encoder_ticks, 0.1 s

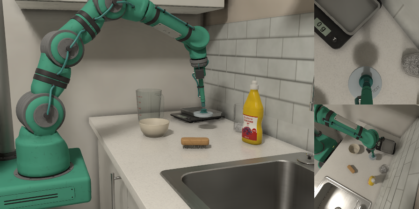R joints -14 22 14 76 -14 66 113, 690 179 69, 19 10 -98, 87 -47 12, 0. Torso joints 514. Camera 80 -1001 345, 32 93 -18, 95 -32 0
1884,2300,2208,2911,1884,2797,3331,0,514

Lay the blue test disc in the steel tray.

1844,2354,2186,2843,1868,2828,3365,0,514
